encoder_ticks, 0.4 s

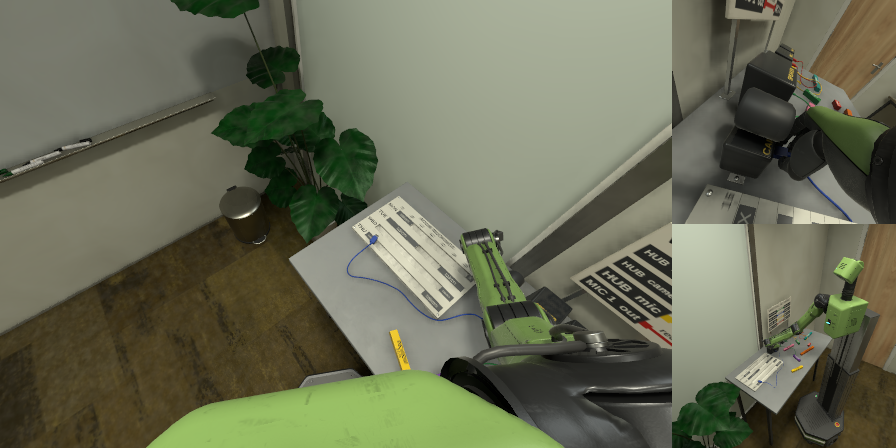R joints 14 26 48 -94 149, 312 -486 35, 2 -13 -99, -94 -33 2, 3, tips 12 43 121, 28 65 128, 5 57 127, -10 43 56. Torso joints 932. Base. Head -9 57. Camera 114 -6 846, 54 -8 -84, -15 -99 0
2212,2347,2589,974,3744,3,12,43,121,28,65,128,5,57,127,-10,43,56,932,0,0,2048,1951,2700

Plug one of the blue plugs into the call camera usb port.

2185,2351,2639,974,3736,0,21,76,101,19,33,114,5,34,113,-10,42,56,932,0,0,2048,1952,2700
